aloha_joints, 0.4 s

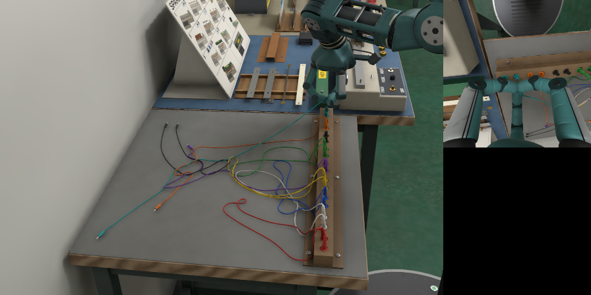R joints 34 -10 101 -34 -92 -90, 253 -170 62, 6 9 -99, 57 82 11, 0, tips 0 -7 136, 8 5 135, -8 5 136. Torso joints 834. Base. Camera 289 978 677, 16 -83 -54, -99 -16 -6
[0.588, -0.167, 1.769, -0.590, -1.613, -1.579, 0.00, 0.000, -0.007, 0.136, 0.008, 0.005, 0.135, -0.008, 0.005, 0.136, 0.834, 0.000, 0.000, 0.000]

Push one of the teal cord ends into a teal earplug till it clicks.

[0.713, -0.168, 1.787, -0.453, -1.564, -1.694, 0.03, 0.000, 0.007, 0.124, -0.012, -0.006, 0.118, 0.011, -0.006, 0.118, 0.834, 0.000, 0.000, 0.000]
